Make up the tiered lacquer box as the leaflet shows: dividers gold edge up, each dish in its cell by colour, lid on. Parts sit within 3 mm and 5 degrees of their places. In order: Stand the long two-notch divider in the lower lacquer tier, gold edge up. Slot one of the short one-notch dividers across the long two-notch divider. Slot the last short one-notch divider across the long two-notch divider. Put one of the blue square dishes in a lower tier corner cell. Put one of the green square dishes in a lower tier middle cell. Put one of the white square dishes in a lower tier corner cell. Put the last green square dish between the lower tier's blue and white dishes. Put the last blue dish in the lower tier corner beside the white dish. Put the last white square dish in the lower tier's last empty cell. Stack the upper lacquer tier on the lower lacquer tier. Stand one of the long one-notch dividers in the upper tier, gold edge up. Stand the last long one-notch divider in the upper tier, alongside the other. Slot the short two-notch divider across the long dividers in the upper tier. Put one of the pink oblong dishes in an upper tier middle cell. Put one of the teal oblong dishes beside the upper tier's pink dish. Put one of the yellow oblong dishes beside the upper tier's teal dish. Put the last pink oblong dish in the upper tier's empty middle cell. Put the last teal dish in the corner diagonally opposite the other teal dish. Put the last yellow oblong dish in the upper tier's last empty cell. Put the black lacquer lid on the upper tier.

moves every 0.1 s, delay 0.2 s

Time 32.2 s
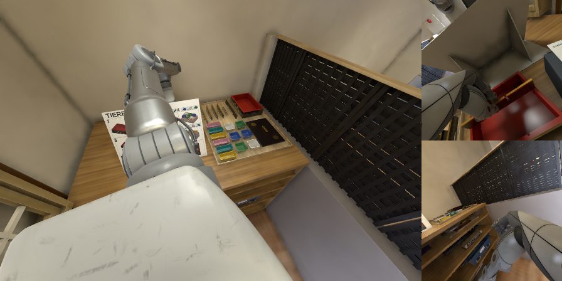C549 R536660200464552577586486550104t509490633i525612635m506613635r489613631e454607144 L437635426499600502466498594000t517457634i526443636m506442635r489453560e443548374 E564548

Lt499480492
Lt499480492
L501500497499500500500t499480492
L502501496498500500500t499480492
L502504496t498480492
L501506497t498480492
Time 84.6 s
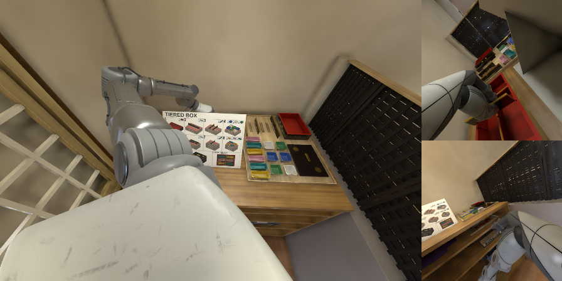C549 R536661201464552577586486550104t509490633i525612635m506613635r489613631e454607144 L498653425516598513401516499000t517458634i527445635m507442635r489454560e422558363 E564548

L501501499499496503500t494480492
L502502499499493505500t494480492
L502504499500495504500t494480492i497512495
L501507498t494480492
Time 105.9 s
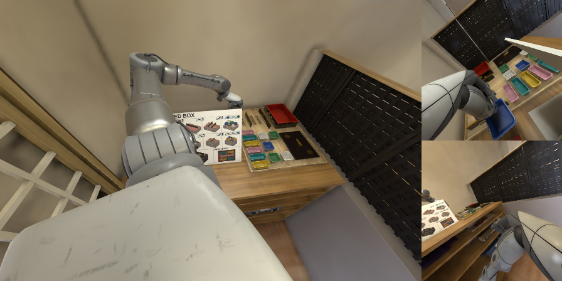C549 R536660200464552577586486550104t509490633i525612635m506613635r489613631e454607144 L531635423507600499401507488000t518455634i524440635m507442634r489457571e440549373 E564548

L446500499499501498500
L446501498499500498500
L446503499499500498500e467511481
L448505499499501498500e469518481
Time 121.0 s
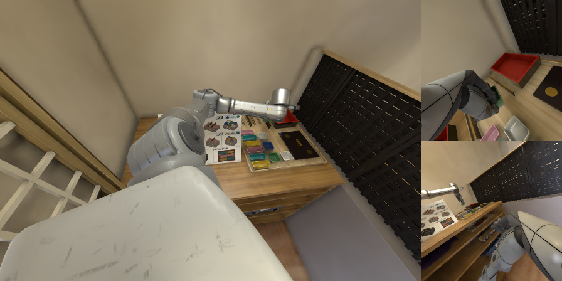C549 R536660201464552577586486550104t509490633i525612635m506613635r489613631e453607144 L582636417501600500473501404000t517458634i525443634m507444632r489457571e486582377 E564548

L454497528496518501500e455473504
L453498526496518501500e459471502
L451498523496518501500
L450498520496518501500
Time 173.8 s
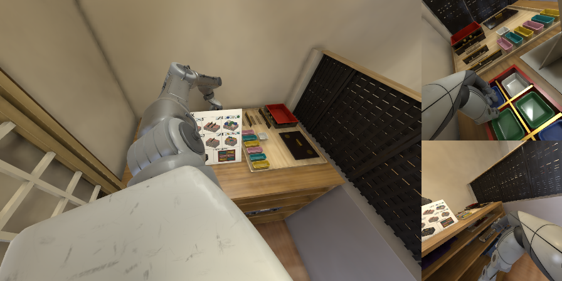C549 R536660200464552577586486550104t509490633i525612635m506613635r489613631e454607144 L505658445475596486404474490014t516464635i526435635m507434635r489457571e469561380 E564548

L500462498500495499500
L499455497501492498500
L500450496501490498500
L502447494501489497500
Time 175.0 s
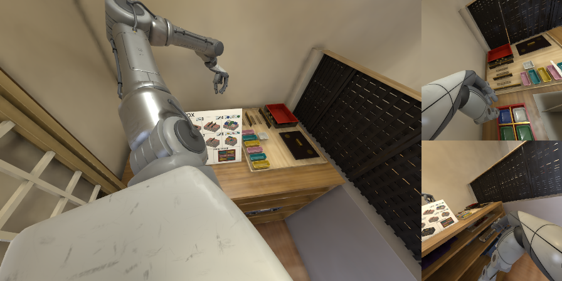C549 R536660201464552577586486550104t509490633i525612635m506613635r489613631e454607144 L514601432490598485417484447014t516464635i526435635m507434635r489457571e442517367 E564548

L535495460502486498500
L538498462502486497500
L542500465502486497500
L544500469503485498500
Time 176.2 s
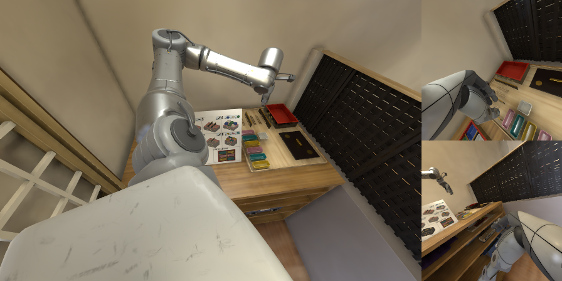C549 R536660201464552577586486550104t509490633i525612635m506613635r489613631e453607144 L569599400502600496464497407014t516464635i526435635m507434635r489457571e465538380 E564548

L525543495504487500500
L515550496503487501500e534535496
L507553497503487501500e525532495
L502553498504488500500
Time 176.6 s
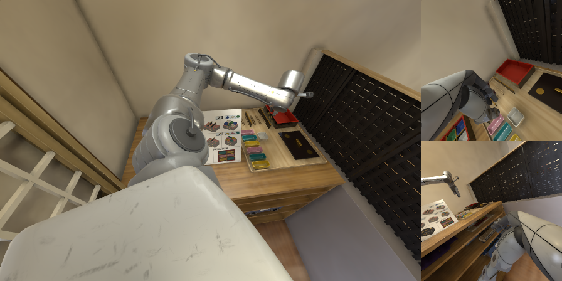C549 R536660201464552577586486550104t509490633i525612635m506613635r489613631e453607144 L584619398502600502486502401014t516464635i526435635m507434635r489457571e490559381 E564548

L500551498503489501500
L499547498503489501500
L499543498503490501500
L499537498502492501500e513522491
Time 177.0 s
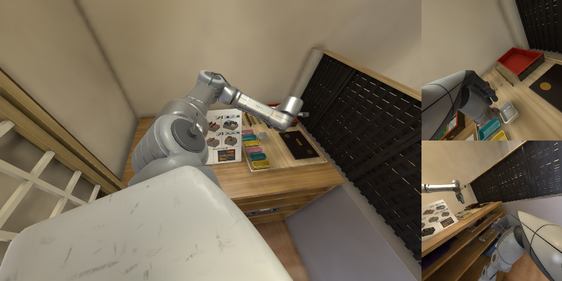C549 R536659201464552577586486550104t509490633i525612635m506613635r489613631e453607144 L585640398500600506504506400014t516464635i526435635m507434635r489457571e499572378 E564548

L499529499502495500500e510515493
L499522499501497500500
L499512499
hold
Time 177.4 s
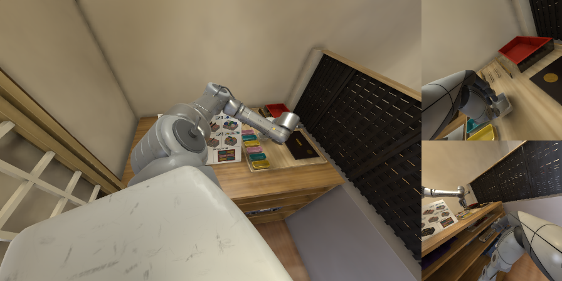C549 R536660201464552577586486550104t509490633i525612635m506613635r489613631e453607144 L585653398499600508512508401014t516464635i526435635m507434635r489457571e502579375 E564548

hold
hold
L499510499501500500500
L499520499
L499521498501501500500
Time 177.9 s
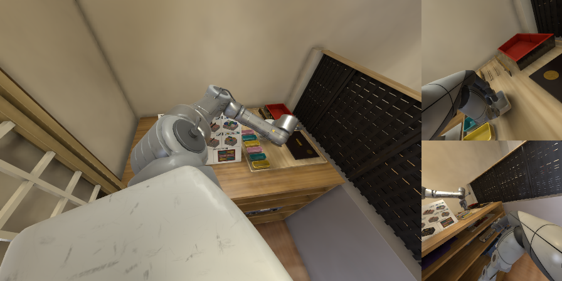C549 R536660201464552577586486550104t509490633i525612635m506613635r489613631e453607144 L585656398499600508513508401014t516464635i526435635m507434635r489457571e504582374 E564548

L500516499
L500509499
hold
hold
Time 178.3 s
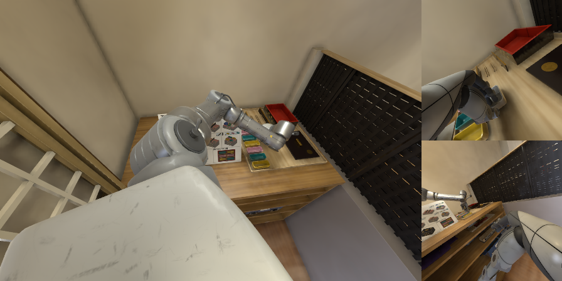C549 R536660201464552577586486550104t509490633i525612635m506613635r489613631e453607144 L585665398499600509512509401014t516464635i526435635m507434635r489457571e505586372 E564548

hold
Lt501491499i499505499m499506498
hold
Li499505499m499506498
Li499505499m500505499
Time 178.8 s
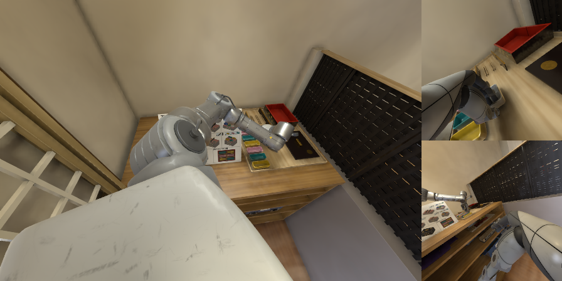C549 R536660201464552577586486550104t509490633i525612635m506613635r489613631e453607144 L585665398499600509512509401007t517460634i525437635m507437634r489457571e505587372 E564548

Lt500498499i499506498m500505498
Lt501496499i500507498m500506498
Lt501494498i500507497m500506497
Lt502491498i499507497m500506497
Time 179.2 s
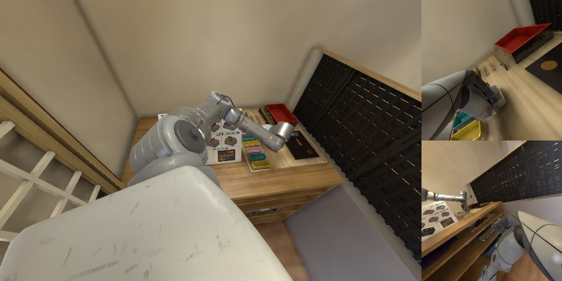C549 R536660201464552577586486550104t509490633i525612635m506613635r489613631e453607144 L585665398499600509512509401000t517458634i524442634m506442633r489457571e504587372 E564548

Lt502489497i498507497m499507496
Lt502487496
hold
hold
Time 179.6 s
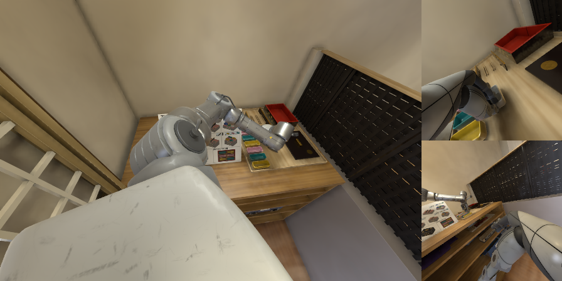C549 R536660201464552577586486550104t509490633i525612635m506613635r489613631e453607144 L585665398499600509512509401000t517458635i525443634m506443633r489457571e504587372 E564548

L499492499
L499485499
L500479499
L499477499e498485506
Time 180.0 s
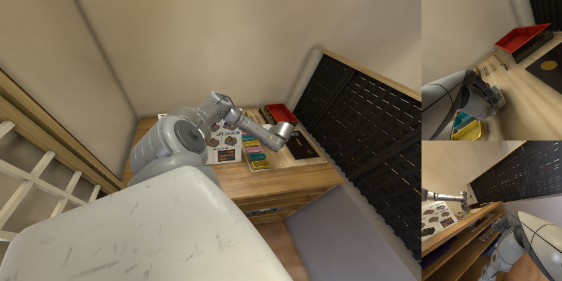C549 R536660201464552577586486550104t509490633i525612635m506613635r489613631e453607144 L585663398499600509512509401000t517458635i525443634m506444633r489457571e504585373 E564548

L499484498e500489504
hold
hold
hold
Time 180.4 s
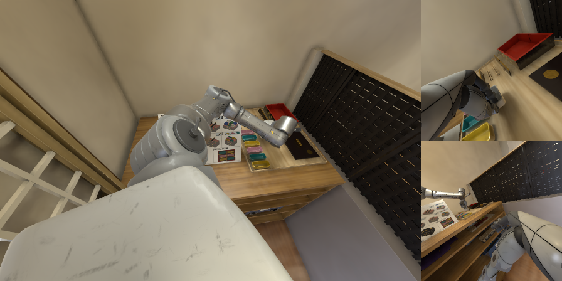C549 R536660201464552577586486550104t509490633i525612635m506613635r489613631e453607144 L585656398499600509512509401000t517458635i525443634m506444633r489457571e503582374 E564548

L499485500499497500500
L498470500499493499500
L494460501498490499500
L490454503497488499500
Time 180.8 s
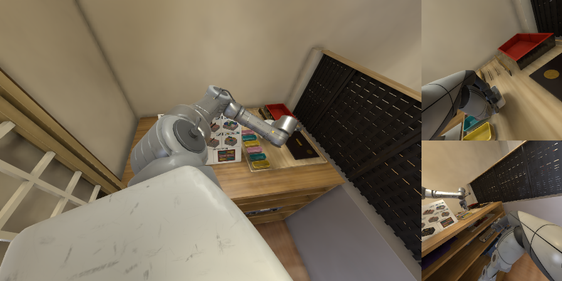C549 R536660201464552577586486550104t509490633i525612635m506613635r489613631e453607144 L584652398499600508515508402000t517458635i525443634m506444633r489457571e503579375 E564548

L482451507497486499500e490475509
L473454510497485499500e484472510
L463462514497484499500
L456471517496483499500
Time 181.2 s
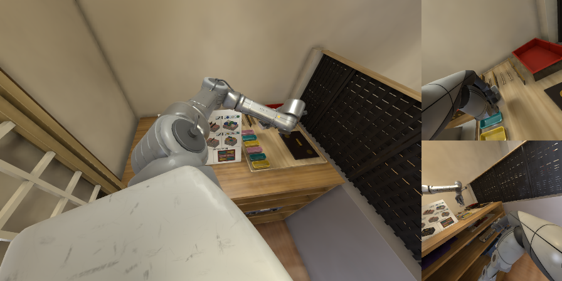C549 R536660201464552577586486550104t509490633i525612635m506613635r489613631e453607144 L578633401500600504534504406000t517458635i525443634m506444633r489457571e497569379 E564548

L451482518496483499500
L448490519497483498500
L447495520497482498500
L447497520497482498500
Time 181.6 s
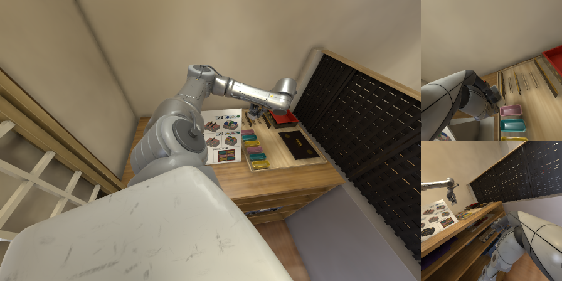C549 R536660201464552577586486550104t509490633i525612635m506613635r489613631e453607144 L559623408503600500556498417000t517458635i525443634m506444633r489457571e482561381 E564548

L447498520497482498500e464478498
L447498520498482497500
L448498520498482497500
L447498519498482497500
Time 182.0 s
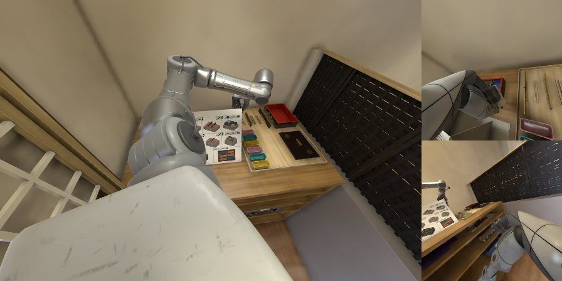C549 R536660201464552577586486550104t509490633i525612635m506613635r489613631e453607144 L537623418508600497576492435000t517458635i525443634m506444633r489457571e466552381 E564548

L447498519499482497500
L447498519499482497500
L448500519499483497500
L449501519499484496500
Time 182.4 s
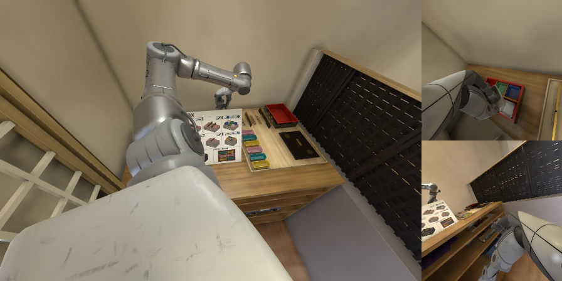C549 R536660201464552577586486550104t509490633i525612635m506613635r489613631e454607144 L517623426514599497589487456000t517458635i525443634m506444633r489457571e456544378 E564548

L449506518500484497500
L451512517500484497500
L460523514500485497500
L471533510501486497500
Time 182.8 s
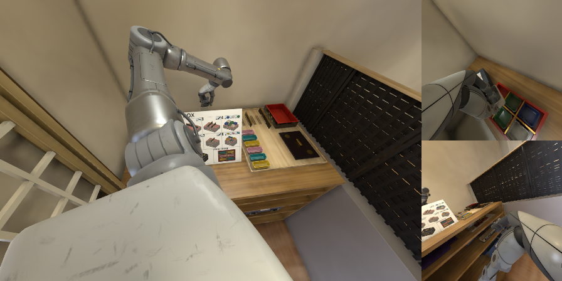C549 R536660201464552577586486550104t509490633i525612635m506613635r489613631e454607144 L492626436520598500596480483000t517458635i525443634m506444633r489457571e448535375 E564548

L485537505501488498500
L495536500501490499500
L500531498501493499500
L501523498501496499500
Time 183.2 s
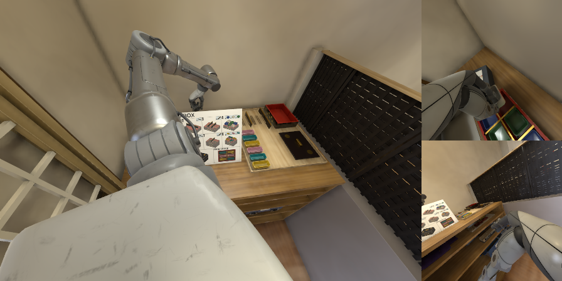C549 R536660200464552577586486550104t509490633i525612635m506613635r489613631e454607144 L482640440525597505597475502000t517458635i525443634m506444632r489457571e448544376 E564548

L500512498501498500500
hold
hold
L501498499500500500500
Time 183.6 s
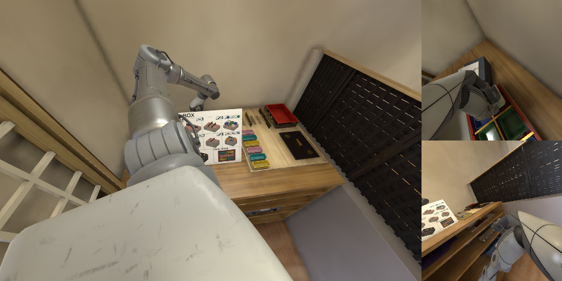C549 R536660200464552577586486550104t509490633i525612635m506613635r489613631e454607144 L482649440525597507596475508000t517458635i525443634m506444632r489457571e449549376 E564548

hold
hold
L501500498502500499500
L502502498503499498500
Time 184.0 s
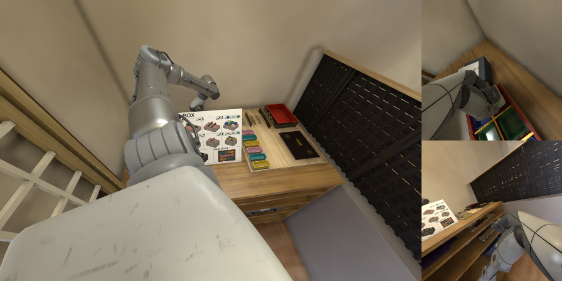C549 R536660200464552577586486550104t509490633i525612635m506613635r489613631e454607144 L482649440525597507596475508000t517458635i525443634m506444632r489457571e449549376 E564548

L501507498503499499500
L500513498
L499517499e505513503
L500519499e506513502
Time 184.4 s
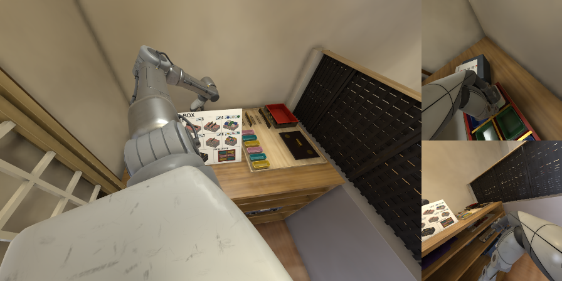C549 R536660201464552577586486550104t509490633i525612635m506613635r489613631e454607144 L482653440526596511596473508000t517458635i525443634m506444632r489457571e449550377 E564548

L500516499
L500512498
L500505499
hold
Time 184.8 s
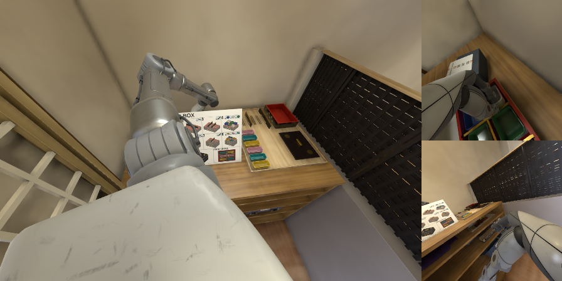C549 R536660200464552577586486550104t509490633i525612635m506613635r489613631e454607144 L482660440526596510596473508000t517458635i525443634m506444632r489457571e450555377 E564548

Lt502490497i499506498m501504499
Lt502492497i498507497m500506497
Lt499505500i499496500m500496500
Lt500503499
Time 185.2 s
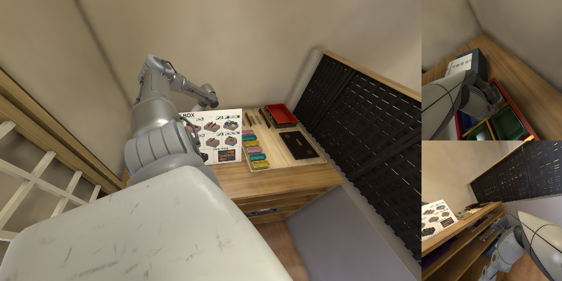C549 R536660201464552577586486550104t509490633i525612635m506613635r489613631e454607144 L482660440526596511596473508000t517458635i524443634m507444633r489457571e451556377 E564548

Lt500503499m499496500
Lt499504499i500497500m499495501
Lt499508500i501497500m500494502
Lt499507501i501497500
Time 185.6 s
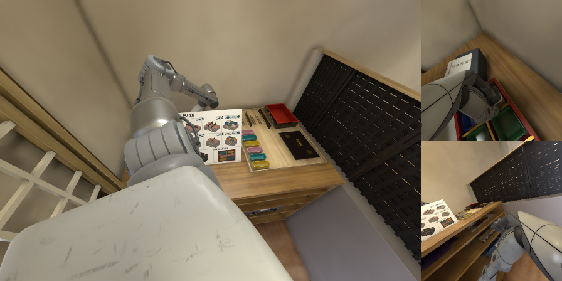C549 R536660201464552577586486550104t509490633i525612635m506613635r489613631e454607144 L482661440526596511596473508007t517462633i524439634m505439633r489457571e451556377 E564548

Lt499503501
Lt500499501i500499501
hold
Lm501500501
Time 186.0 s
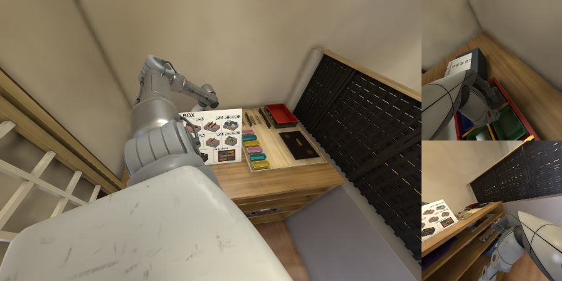C549 R536660200464552577586486550104t509490633i525612635m506613635r489613631e454607144 L482661440526596511596473508017t516468634i525436634m506434635r489457571e451556377 E564548

Lt500499500i500499501
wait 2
L501498499
L503495499
L502491499
L501487499
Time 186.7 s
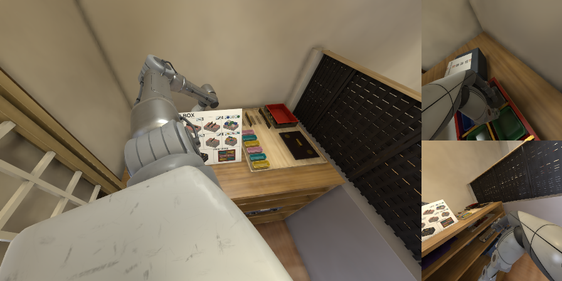C549 R536660200464552577586486550104t509490633i525612635m506613635r489613631e454607144 L483661440526596511596473508016t516466635i524434636m507434635r489457571e451556377 E564548

L500484499
L500482499
L500479499
L500476499
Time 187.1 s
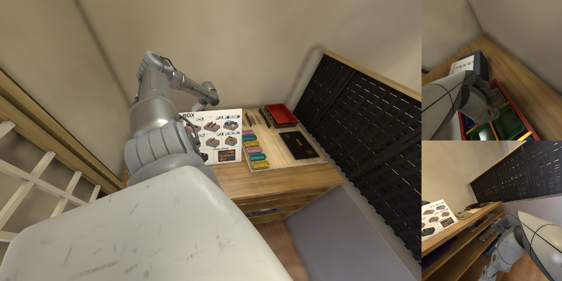C549 R536660200464552577586486550104t509490633i525612635m506613635r489613631e454607144 L483655440526596511596473508016t516466635i524434636m507434635r489457571e450551377 E564548

L500476499
L499478499
L500487499
L500495499
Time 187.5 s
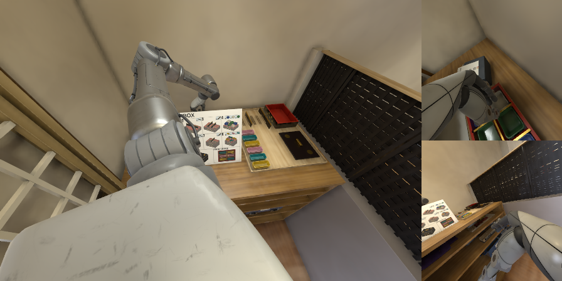C549 R536660200464552577586486550104t509490633i525612635m506613635r489613631e454607144 L483645440526596511596473508016t516466635i524434636m507434635r489457571e448544376 E564548

hold
hold
hold
L497491503495502498500
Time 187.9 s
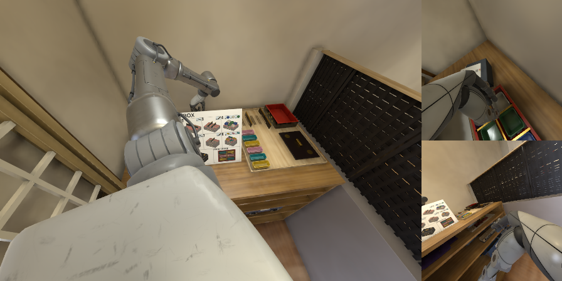C549 R536660201464552577586486550104t509490633i525612635m506613635r489613631e454607144 L483643440526596511596473508016t516466635i524434636m507434635r489457571e448543376 E564548

L494486507492504497500
L495489505494503498500
hold
hold
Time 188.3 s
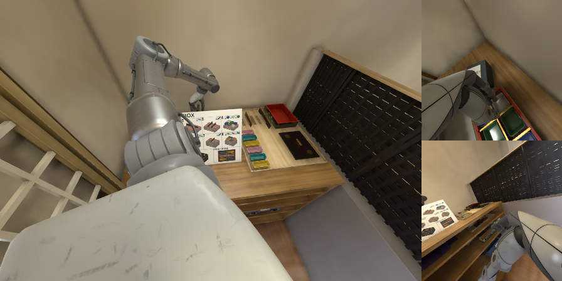C549 R536660201464552577586486550104t509490633i525612635m506613635r489613631e454607144 L481640442529596503595471506016t516466635i524434636m507434635r489457571e449543376 E564548

hold
B502499501
B507496504
B514492508
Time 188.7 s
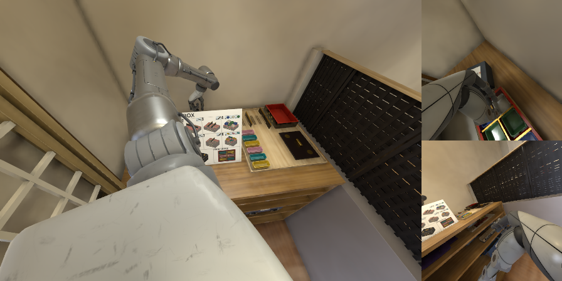C549 R536660200464552577586486550104t509490633i525612635m506613635r489613631e454607144 L481640442529596502595471506016t516466635i524434636m507434635r489457571e449543376 E564548

B521488512
B528483516
B535479520
B542477523
